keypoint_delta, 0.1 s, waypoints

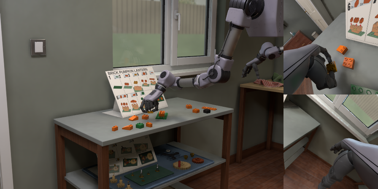R 764 279 2201, 0 100 0, -64 0 77, 96, tips 15 -12 123, 26 105 124, 5 106 125, -16 106 122, -40 102 103. L 47 431 1742, 2 100 0, 89 -1 45, 14, tips 15 -26 109, 23 -66 109, 5 -44 63, -12 -42 56, -28 -39 51. Base. Camera 477, 0 18 98, 100 0 0

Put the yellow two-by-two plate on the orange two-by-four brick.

R501500500 L519494527490500490513500508t503480491i499519490m500500500r500500500l500501501 B500501500
